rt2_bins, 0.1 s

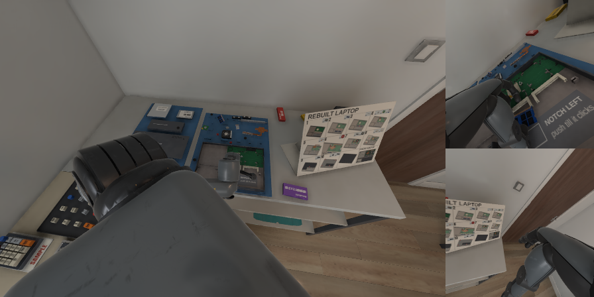R 579 -243 430, 0 0 -100, 100 0 0, 96, tips 17 -13 122, 29 106 123, 6 107 125, -18 107 121. L 365 265 21, 1 1 -100, -78 -63 -1, 30, tips 17 -13 109, 26 -75 110, 6 -44 72, -13 -40 64. Base. Head 48 55. Camera 96 51 662, 39 43 -81, 74 -68 0

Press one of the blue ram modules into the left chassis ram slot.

0 128 128 128 128 128 128 0 128 128 128 128 128 128 128 128 128 128 128 128 126 126 130 129 127 128 182 128 130 128 128 126 129 128 128 129 128 128 128 128 128 128 128 128
